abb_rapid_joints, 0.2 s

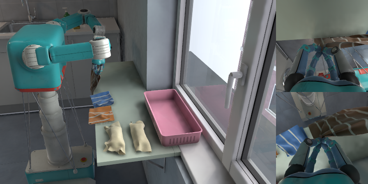R joints 96 31 -82 108 101 -70 64, 332 12 127, -13 15 -98, 86 51 -3, 1, tips 0 -9 123, 7 0 125, 0 6 121, -8 0 124. L joints 81 72 -77 130 -77 75 29, 323 215 126, -17 -15 -97, 73 -68 -2, 0, tips 0 5 121, 11 0 119, 0 -8 123, -9 0 124. Torso joints 384. Base. Camera 376 -1494 768, 12 88 -47, 99 -14 -1
T_ROB_R: MoveAbsJ [96.3,30.5,-82.4,108.3,100.8,-70.2,63.9], vmax, fine, tool0;
T_ROB_R: g_MoveTo 1.5;
T_ROB_R: Set_thumb [0.0,-9.2,123.5];
T_ROB_R: Set_index [6.6,0.0,125.0];
T_ROB_R: Set_middle [0.0,5.7,120.6];
T_ROB_R: Set_ring [-7.6,0.0,124.3];
T_ROB_L: MoveAbsJ [80.6,71.9,-76.6,129.6,-76.5,74.9,29.1], vmax, fine, tool0;
T_ROB_L: g_MoveTo 0.4;
T_ROB_L: Set_thumb [0.0,5.4,121.5];
T_ROB_L: Set_index [11.1,0.0,118.8];
T_ROB_L: Set_middle [0.0,-8.3,122.6];
T_ROB_L: Set_ring [-9.0,0.0,124.2];
Set_torso [383.9];
Set_base [0.0,0.0,0.0];

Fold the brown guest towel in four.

T_ROB_R: MoveAbsJ [95.2,30.2,-83.0,104.8,99.3,-70.0,60.2], vmax, fine, tool0;
T_ROB_R: g_MoveTo 0.0;
T_ROB_R: Set_thumb [0.0,18.4,101.9];
T_ROB_R: Set_index [-33.2,0.0,86.9];
T_ROB_R: Set_middle [0.0,-23.4,94.3];
T_ROB_R: Set_ring [30.7,0.0,87.9];
T_ROB_L: MoveAbsJ [79.9,70.2,-76.9,125.8,-78.6,74.7,27.0], vmax, fine, tool0;
T_ROB_L: g_MoveTo 0.0;
T_ROB_L: Set_thumb [0.0,-17.6,102.5];
T_ROB_L: Set_index [-13.2,0.0,99.9];
T_ROB_L: Set_middle [0.0,28.6,90.6];
T_ROB_L: Set_ring [29.2,0.0,88.0];
Set_base [-0.2,0.0,0.0];
